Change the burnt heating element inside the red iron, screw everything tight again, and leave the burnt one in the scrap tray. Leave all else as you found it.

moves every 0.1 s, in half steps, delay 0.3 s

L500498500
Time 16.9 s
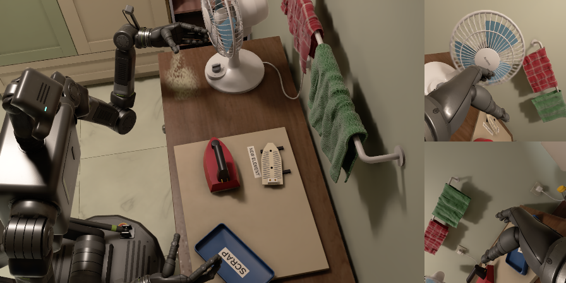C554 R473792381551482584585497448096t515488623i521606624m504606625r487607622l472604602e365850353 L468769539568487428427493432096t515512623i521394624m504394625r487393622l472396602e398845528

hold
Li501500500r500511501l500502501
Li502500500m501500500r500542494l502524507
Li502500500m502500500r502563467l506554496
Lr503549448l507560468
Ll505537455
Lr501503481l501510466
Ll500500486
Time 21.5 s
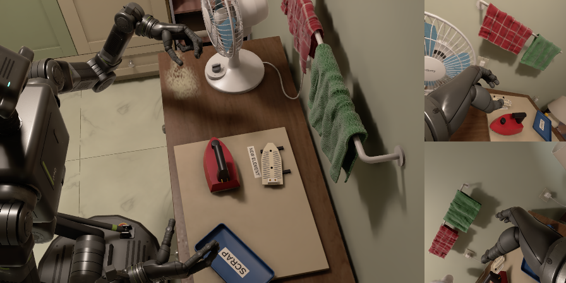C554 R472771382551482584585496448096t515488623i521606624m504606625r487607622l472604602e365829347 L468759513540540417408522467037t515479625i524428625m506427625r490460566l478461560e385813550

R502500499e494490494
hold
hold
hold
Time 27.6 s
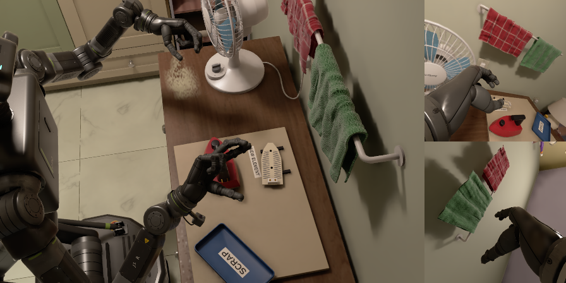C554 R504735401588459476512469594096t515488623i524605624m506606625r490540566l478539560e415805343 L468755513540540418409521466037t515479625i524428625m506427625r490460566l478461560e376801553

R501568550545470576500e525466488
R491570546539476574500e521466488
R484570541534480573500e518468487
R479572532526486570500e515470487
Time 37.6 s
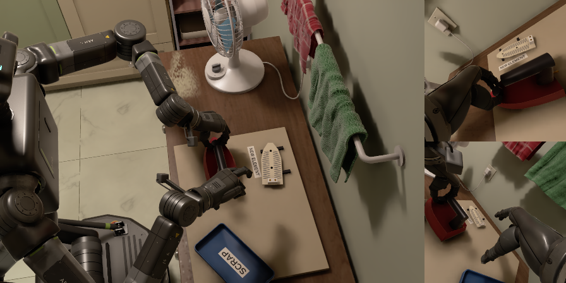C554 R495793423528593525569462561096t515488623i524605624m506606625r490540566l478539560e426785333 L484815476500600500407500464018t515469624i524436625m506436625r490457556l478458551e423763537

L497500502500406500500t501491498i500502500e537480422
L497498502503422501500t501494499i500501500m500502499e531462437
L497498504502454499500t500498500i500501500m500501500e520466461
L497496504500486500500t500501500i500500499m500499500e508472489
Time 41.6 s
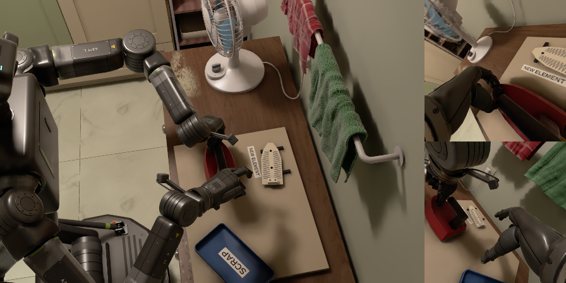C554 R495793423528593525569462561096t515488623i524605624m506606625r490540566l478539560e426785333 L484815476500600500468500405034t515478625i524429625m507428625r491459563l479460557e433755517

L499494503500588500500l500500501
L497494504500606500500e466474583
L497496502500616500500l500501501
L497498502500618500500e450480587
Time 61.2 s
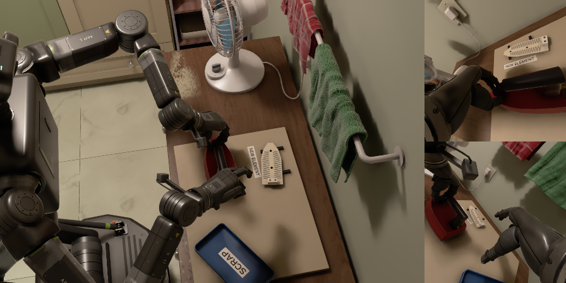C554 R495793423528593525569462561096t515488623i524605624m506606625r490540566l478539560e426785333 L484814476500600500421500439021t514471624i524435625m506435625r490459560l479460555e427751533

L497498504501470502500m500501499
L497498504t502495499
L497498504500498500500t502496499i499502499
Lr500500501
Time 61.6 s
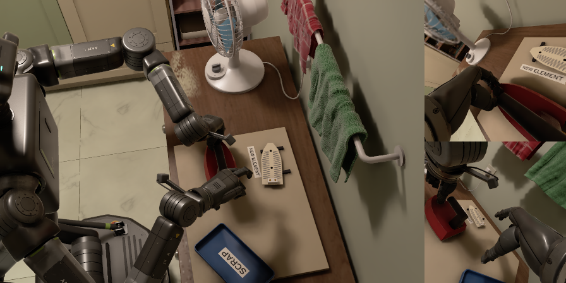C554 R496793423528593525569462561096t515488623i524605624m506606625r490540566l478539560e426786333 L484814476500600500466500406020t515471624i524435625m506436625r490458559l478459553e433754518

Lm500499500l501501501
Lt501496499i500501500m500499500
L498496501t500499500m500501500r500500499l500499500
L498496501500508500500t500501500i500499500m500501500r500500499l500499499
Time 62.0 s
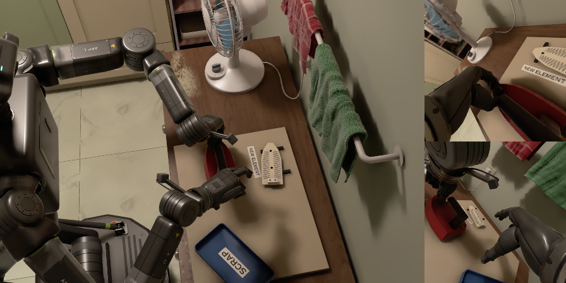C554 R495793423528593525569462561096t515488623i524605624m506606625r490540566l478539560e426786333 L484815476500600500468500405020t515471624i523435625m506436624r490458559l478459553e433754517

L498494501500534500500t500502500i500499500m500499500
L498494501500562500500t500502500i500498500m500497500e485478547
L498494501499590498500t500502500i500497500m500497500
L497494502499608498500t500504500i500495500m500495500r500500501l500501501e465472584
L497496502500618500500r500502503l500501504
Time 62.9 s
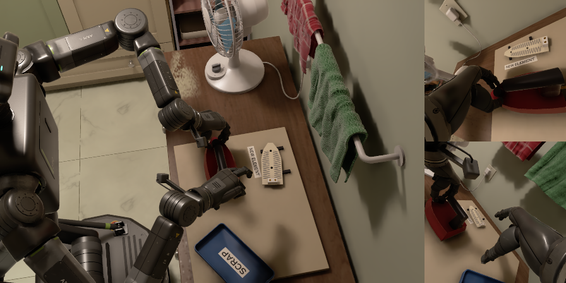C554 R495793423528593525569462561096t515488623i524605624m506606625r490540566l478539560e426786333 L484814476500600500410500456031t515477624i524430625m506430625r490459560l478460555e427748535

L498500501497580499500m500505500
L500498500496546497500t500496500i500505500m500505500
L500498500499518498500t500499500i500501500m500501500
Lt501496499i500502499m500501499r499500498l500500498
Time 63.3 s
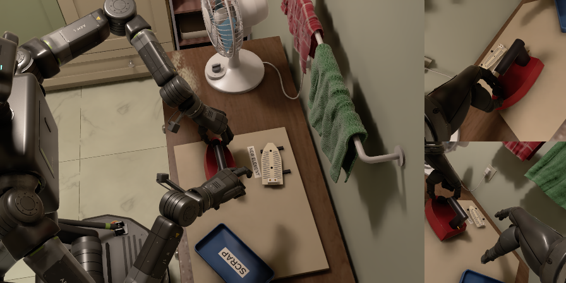C554 R495793423528593525569462561096t515488623i524605624m506606625r490540566l478539560e426786333 L484814476499600501405499531028t515474624i524432625m506431625r491460565l479461559e418746547

L497498502500494500500r500500497
L497498502500468500500t500495499i499504499m500503499r500500497l500500497e507498492
L497498499500438500500r500500497
L497498499500410500500m500504499r500500497l501499498
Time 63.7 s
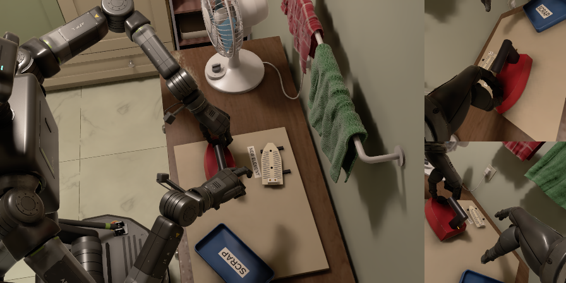C554 R495793423528593525569462561096t515488623i524605624m506606625r490540566l478539560e426786333 L484814476500600500414500550022t515472624i524434625m506434625r490460565l479461559e416745549

L498498501499396498500l501499498e540512448
L498496501499386498500t501496499r500499498l500499498
L498496501500386500500e551510419
L498496501500398500500m500502499r499499498l500499498
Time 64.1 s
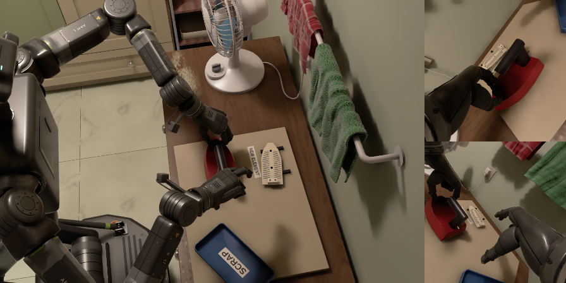C554 R495793423528593525569462561096t515488623i524605624m506606625r490540566l478539560e426785333 L484814476499600500401499515021t514470624i523435625m507434625r490460561l479461556e419746546

L498496501502416499500
L497496502502450499500
hold
hold
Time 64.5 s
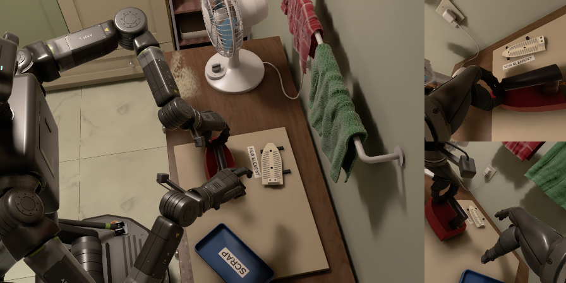C554 R496793423528593525569462561096t515488623i524605624m506606625r490540566l478539560e426785333 L484814476500600499418500443021t515471624i523435625m507435625r490459559l479459554e428749532

hold
hold
L498494501t501490498i500505499m499504499r500499500
L498490501t502484496i499509498m499508498
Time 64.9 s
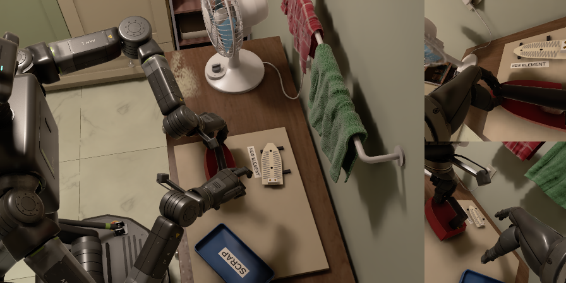C554 R495793423528593525569462561096t515488623i524605624m506606625r490540566l478539560e426785333 L484814476500600500432500427021t515471624i523435625m507435625r490459558l478459553e430751527

Lt502482494i499510497m499508497r500499499l500500499
L499490503t502482494i498511497m500509497r500499498
Lt501484495i499510497m500508497
Lt501487497i499508498m500507498r500499499l500499499
L497492502t501489497i499507498m500506498
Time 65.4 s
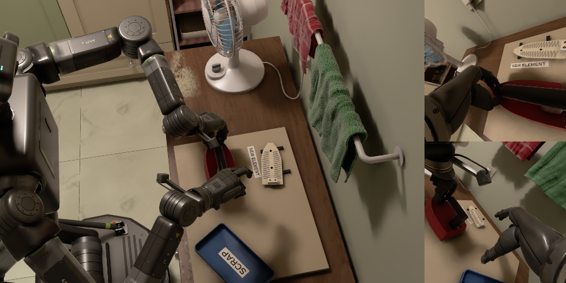C554 R496793423528593525569462561096t515488623i524605624m506606625r490540566l478539560e426785333 L484814476500600500432500427019t515470624i524435625m506436625r490458557l478459552e430750526

Lt501491497i499506498m500505498
Lt500493498i499505499m500503498
Lt500494499i499504499m500502499
Lt500495499i499503499r500501501l501501501
Lr500501502l501501502
L498498501t501496499m500502499r500501503l501501503
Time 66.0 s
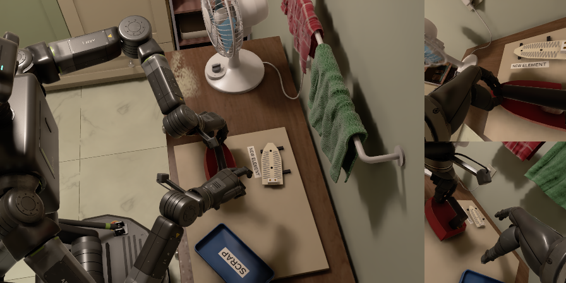C554 R496793423528593525569462561096t515488623i524605624m506606625r490540566l478539560e426785333 L484814476500600500432500427020t515471624i524435625m506436625r490457556l478458551e430750527

L498502501r500501503
L498504501500488500500t501495499l500501502
L497502502500466500500t501493498i499504499m500503499e511506471
L497502502500446500500r500499499l500500499
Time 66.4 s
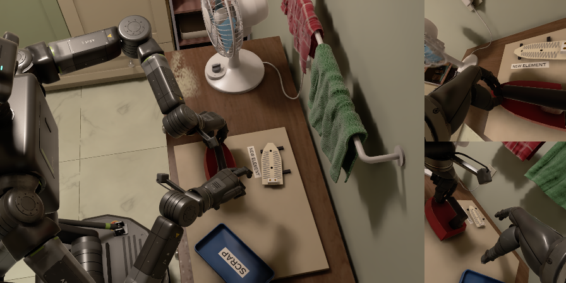C554 R495793423528593525569462561096t515488623i524605624m506606625r490540566l478539560e426785333 L484813476500600500432500427021t515471624i524435625m506436625r490458558l479459553e430750527

L498502501500440500500
L497500499500452500500t500497500i500502500m500501500r500500499l500500499
L496498500500474500500t500500501i501500500m500499500r500501501l500500501
L496498500500508500500t500501500i500499500
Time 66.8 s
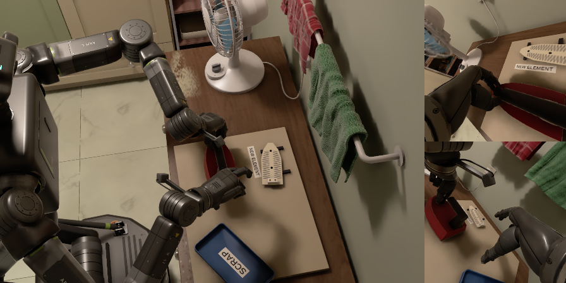C554 R495793423528593525569462561096t515488623i524605624m506606625r490540566l478539560e426785333 L484814476500600500448500415020t515471624i524435625m506436625r490459560l478460555e432751522

L497496502498544501500t501502500i500498500m500499500e493482532
L497494502500576500500t501503500i499498500m500498500
L498494501500600500500t500503500i500498500m500497500
L498494501500612500500t500505500i500496500m500495500r500500502l500500501e459474590
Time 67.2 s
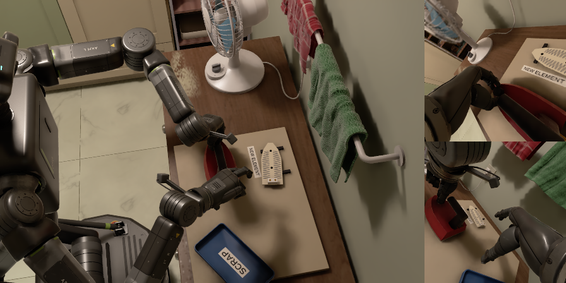C554 R496793423528593525569462561096t515488623i524605624m506606625r490540566l478539560e426785333 L484814476500600500465500406022t514472625i525434626m506434625r490459560l478460554e433753518

L499496503500618500500r500501503l501501503
L497498502500618500500e448482587
L497500502498618501500r500500502l501501503
L498498501497612499500t500493500i500506500m500505500r500500503
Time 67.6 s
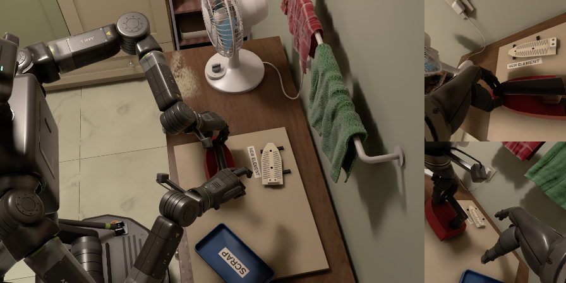C554 R495793423528593525569462561096t515488623i524605624m506606625r490540566l478539560e426786333 L484813476500600500416500445029t515476625i524431626m506431625r490459561l478460555e428749532

L499500503497594499500t500493500l500500502e469488538
L501498502499566498500i499506500m500505500
L501496502499532498500t500498499i499501499m500501499
Lt501495499i499502499m500502499r500500498l500500498
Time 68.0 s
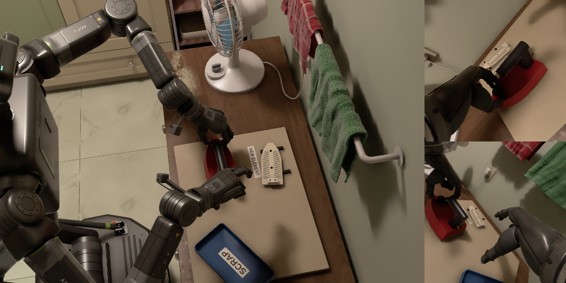C554 R495793423528593525569462561096t515488623i524605624m506606625r490540566l478539560e426786333 L484814476499600501403499522031t515477625i524430626m506430625r490460564l479461559e419746547

Lt501495498r500500497
L498498501500484500500t500495499i500503500m500503500l501500497
L498498501500456500500m500503499r500500497
L497498499500424500500i500504499r500500497l501499498
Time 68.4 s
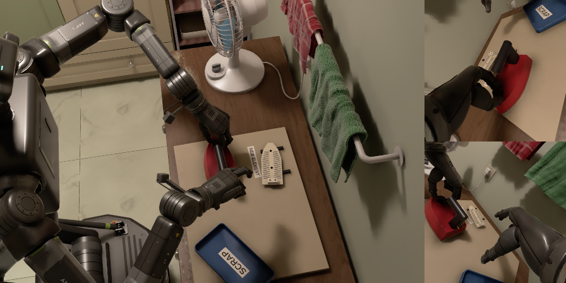C554 R496793423528593525569462561096t515488623i524605624m506606625r490540566l478539560e426786333 L484814476500600500414500550022t515471624i523435625m506433625r490460565l479461559e416745549

L498500501500400500500t500495499m500504499r500500497l500500498
L498498501499386498500l500500498
L498498501499382498500
L498498501500380500500r499499499l500499498e552518409
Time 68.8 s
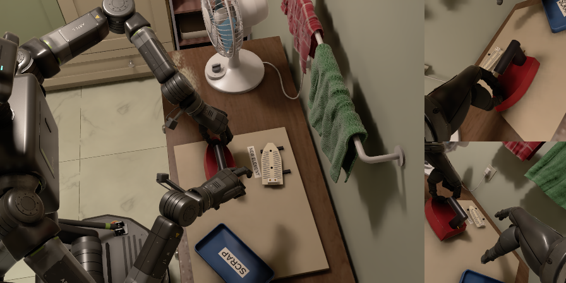C554 R495793423528593525569462561096t515488623i524605624m506606625r490540566l478539560e426786333 L484814476499600500403499525021t515470624i524435626m506433625r490460562l479460556e418746547

L497498502501380502500
L497498502503388501500
L495500503502404499500r500499499e529518422
L495498503502434499500t500498500i500502500m500502500
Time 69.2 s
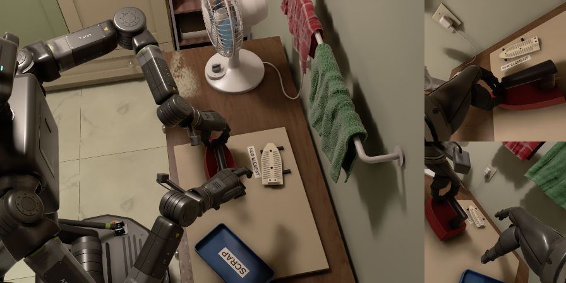C554 R495793423528593525569462561096t515488623i524605624m506606625r490540566l478539560e426786333 L484814476500600499414499449020t515470624i524435625m506434625r490460560l479460554e427750533

L495496503500468500500t500501500i499500500m500500501r500500501e509496475
L497496502500506500500i500499500m500499500r500501501
L497496502500544500500t500502500i500498500m500498500
L497496504500576500500t500502500i500498500m500497499
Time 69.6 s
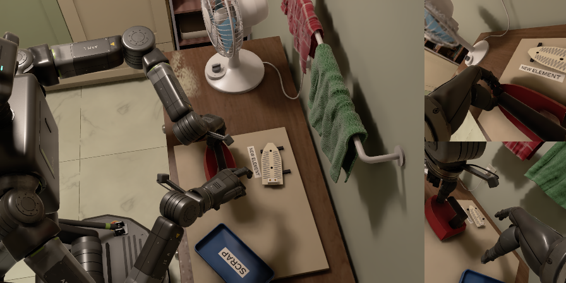C554 R496793423528593525569462561096t515488623i524605624m506606625r490540566l478539560e426785333 L484814476500600500464500407021t515471624i524435625m506434626r490459558l478459553e433754518

L499494503500600500500t500503500i500498500m500497500e471470576
L499494503500614500500t500505500i500496500m500496500r500500502l500500502
L498496501500618500500r500501503l500500503
L497498502498618501500t500503500l500501503e448486587
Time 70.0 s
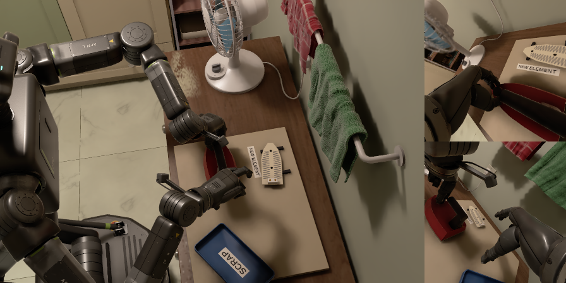C554 R495793423528593525569462561096t515488623i524605624m506606625r490540566l478539560e426785333 L484813476500600500443500418025t515473624i524433626m506432626r490460559l479459553e432751523

L498498501498620501500i499499500m500500499r500500502l500500503
L498498501497612499500t500495500i499506500m500506499r500499504l501501504e458486556
L498500501499596498500
L501498502498566497500t500495500i500506500
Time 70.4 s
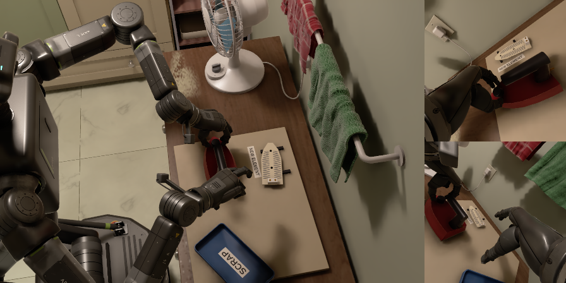C554 R495793423528593525569462561096t515488623i524605624m506606625r490540566l478539560e426786333 L484813476499600501402499482034t515477624i524429626m506428626r490460562l478460556e423747540

L501498502497532499500t500501500i500501500m499500500
Lt500496499i500503499m500502499r500500499l500500499
Lt500495499i500503499r500500497l500500497
L497498499500484500500t500496499m500502500
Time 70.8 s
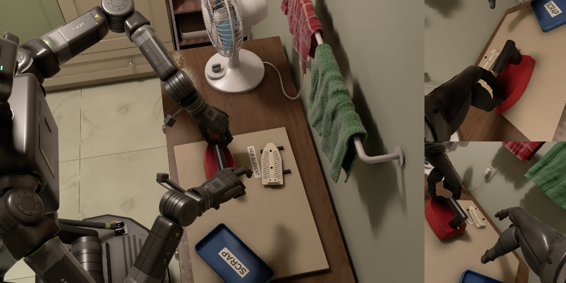C554 R495793423528593525569462561096t515488623i524605624m506606625r490540566l478539560e426786333 L484814476500600501411500546024t515473624i524435626m506433625r490460566l479461559e417745549

L497498499500456500500r500500497l500500497
L497498499500426500500l500499498
L498498501499402498500t501498500r500499498e532506459
L500496500501398497500m500502499
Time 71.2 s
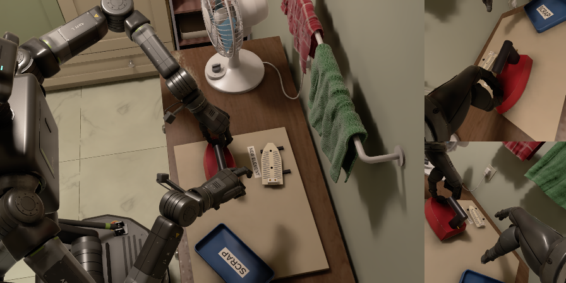C554 R495793423528593525569462561096t515488623i524605624m506606625r490540566l478539560e426786333 L484814476499600500412499547022t515472624i524436625m506434625r490460563l479461557e417745549

L498496501502408499500t501497499m500503499r500499499
L498498501500434500500t501495499i499503499r500499499l500500499
L498496501500466500500i499504499m500503499r500499498
Ll500500498
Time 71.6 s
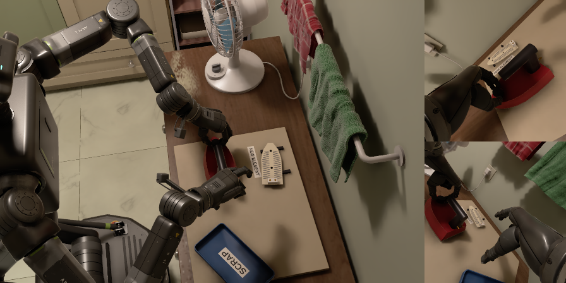C554 R495793423528593525569462561096t515488623i524605624m506606625r490540566l478539560e426785333 L484814476500600500401500490022t515472624i524436625m506434625r490459561l479460555e422747542

Lt502496499i499503499
Lt502497500i499503500l501500500
Lt501495499r500501501
L497494502t501491498i499506499m500505499r499500500
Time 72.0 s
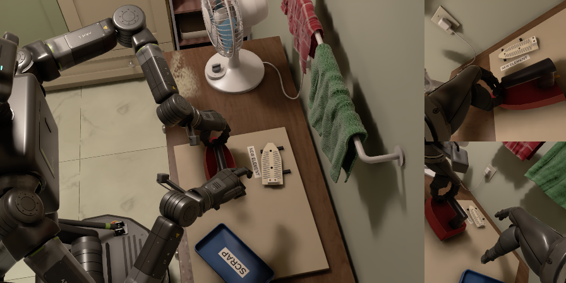C554 R496793423528593525569462561096t515488623i524605624m506606625r490540566l478539560e426785333 L484814476500600500408500461021t515471624i524436625m506434625r490458559l478460554e426748536

L497490502t501488497i499507498m500506498r499500499l500499499
Lt501489497r500499498l500499498
Lm500505498r500499497
L498492501t501491498
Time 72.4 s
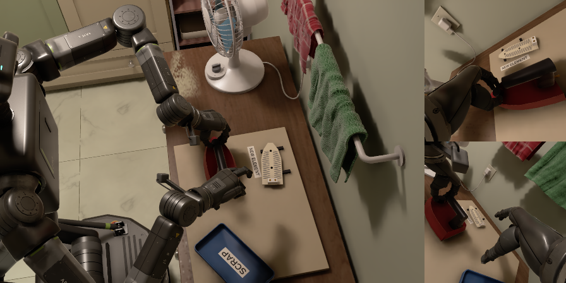C554 R495793423528593525569462561096t515488623i524605624m506606625r490540566l478539560e426785333 L484813476500600500408500461020t515471624i523436626m506435625r490458560l479460554e426748536

Ll500499499
Li499506498
Lt500492498i499505498m500503498
Lt500494499i500504499m500503499
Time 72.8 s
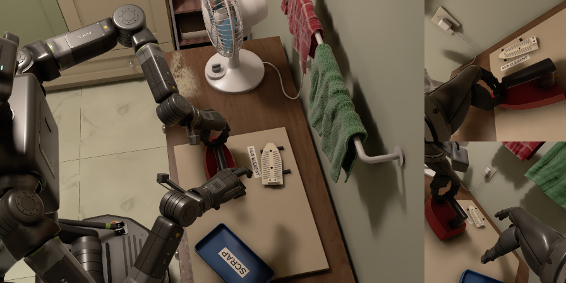C554 R496793423528593525569462561096t515488623i524605624m506606625r490540566l478539560e426785333 L484813476500600500408500461020t515471624i524436626m506435625r490457557l478459552e426748536

Lt500495499m500502499
Lt500493498m500503499
L497498502t500494498
L498502501t500495498i499503499m500502499l500501501
L498504501500486500500t500496499r500500501l501501501e508500486
L497502502500460500500i499502499r500501502
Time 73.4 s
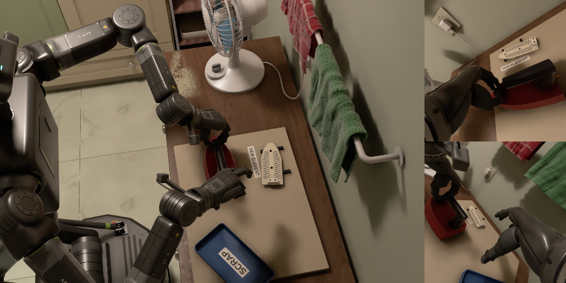C554 R495793423528593525569462561096t515488623i524605624m506606625r490540566l478539560e426785333 L484813476500600500408500461020t515471624i524436626m506435625r490457556l478458551e426748536

L497502502500432500500t500496500m500501500r500501502l501501502
L498502501500410500500r500501502e532518430
L496502500500408500500t501496499
L496502500500416500500t501495499
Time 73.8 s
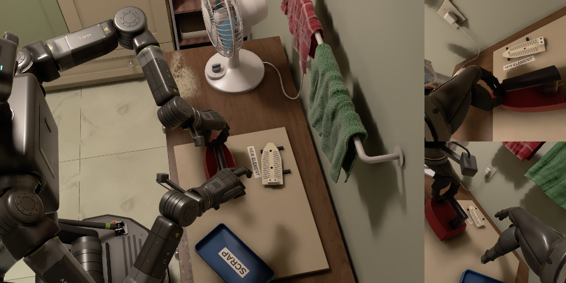C554 R495793423528593525569462561096t515488623i524605624m506606625r490540566l478539560e426786333 L484813476500600500416500445021t515472624i524436625m506435624r490458558l479459552e427748533

L497502502501440502500t501498500i500501500
L495502503501470502500t500501500i500501500m500501500
Lt500502500i500499500m500499500
Lt500502500i500499500m500498500
